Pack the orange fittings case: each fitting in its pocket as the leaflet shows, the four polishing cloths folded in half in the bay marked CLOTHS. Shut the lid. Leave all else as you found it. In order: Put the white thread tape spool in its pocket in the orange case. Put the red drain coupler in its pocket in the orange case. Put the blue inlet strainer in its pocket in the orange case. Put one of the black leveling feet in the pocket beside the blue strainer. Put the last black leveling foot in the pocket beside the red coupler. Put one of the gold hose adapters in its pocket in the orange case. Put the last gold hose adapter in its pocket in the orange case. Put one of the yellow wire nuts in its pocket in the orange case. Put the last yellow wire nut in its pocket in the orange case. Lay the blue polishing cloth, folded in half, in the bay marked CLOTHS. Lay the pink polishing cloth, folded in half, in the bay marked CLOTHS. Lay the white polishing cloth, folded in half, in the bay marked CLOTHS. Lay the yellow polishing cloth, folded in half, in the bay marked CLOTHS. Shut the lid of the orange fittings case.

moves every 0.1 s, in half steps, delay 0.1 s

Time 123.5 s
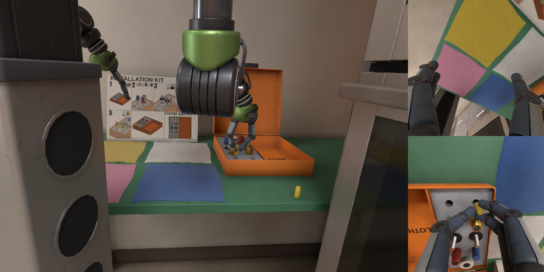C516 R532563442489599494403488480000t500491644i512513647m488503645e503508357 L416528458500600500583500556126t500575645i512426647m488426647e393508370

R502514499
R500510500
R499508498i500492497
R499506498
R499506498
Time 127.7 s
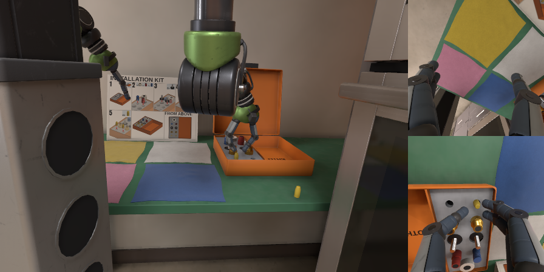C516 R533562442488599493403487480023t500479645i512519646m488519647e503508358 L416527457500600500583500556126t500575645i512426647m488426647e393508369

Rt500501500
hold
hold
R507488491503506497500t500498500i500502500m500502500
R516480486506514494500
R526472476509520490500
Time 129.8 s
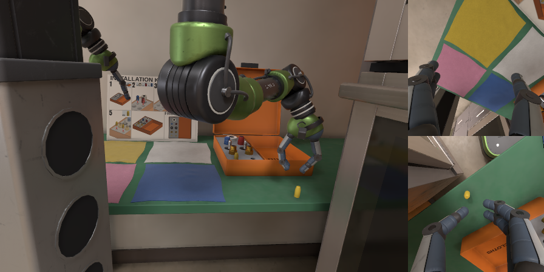C516 R569565405494600503408493539026t500478646i512521646m488521647e498508346 L416527458500600500583500556126t500575645i512426647m488426647e393508370

R518540479
R509536489
R503538497
R499540498
R499538498
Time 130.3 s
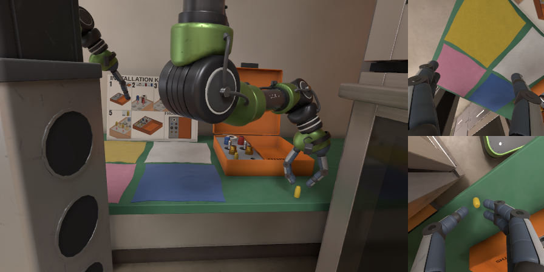C516 R572574402494600503409493540026t500478646i512521646m488521647e498508347 L416527458500600500583500556126t500575645i512426647m488426647e393508370

R497534499
R497522499
hold
hold
hold
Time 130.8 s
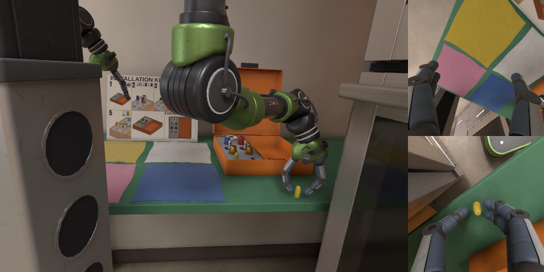C516 R572578402494600503409493540026t500478646i512521646m488521647e499508347 L416527458500600500583500556126t500575645i512426647m488426647e393508370

R499498498500502500500t500504500i500496500m500495500
R499498498498502501500t500505500i500495500m500494500
Rt500505500m500494500
Rt500505500i500495500m500494500
R499500498t500505500i500495500m500494500
Rt500505500i500495500m500494500
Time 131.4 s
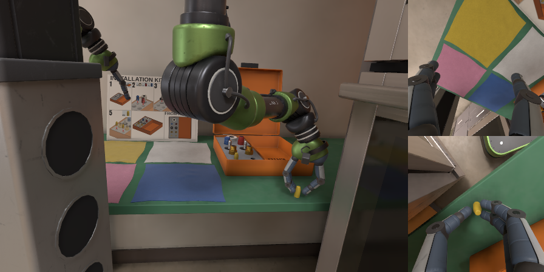C516 R572578402494600502409493541011t500485646i512514647m488512647e499508348 L416527458500600500583500556126t500575645i512426647m488426647e393508370

Rt500505500i500495500m500494500
Rt500503500i500495500m500494500
Rt500502499i500499499m500498499
Rt500505497i500497498m500496497
Rt500506497i500497498
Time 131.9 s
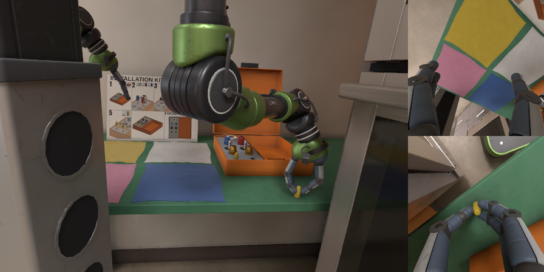C516 R572578402494600502409493541005t500488645i512512646m488509647e499508348 L416527458500600500583500556126t500575645i512426647m488426647e393508370

Rt500507498i500495499m500495498
Rt500506498
R499490498i500494498
R499474498
R499454498
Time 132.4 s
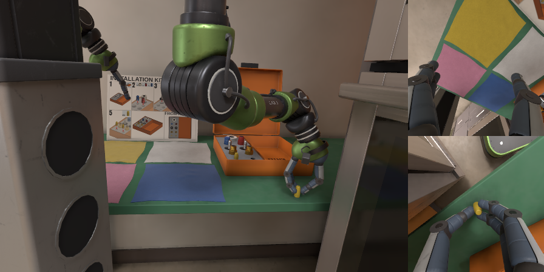C516 R572577402494600502409493541003t500489645i512512647m488507646e499508348 L416527458500600500583500556126t500575645i512426647m488426647e393508370

R499440498
R498430501
R494420506501498502500
R487418517501496502500
R478420533500490500500
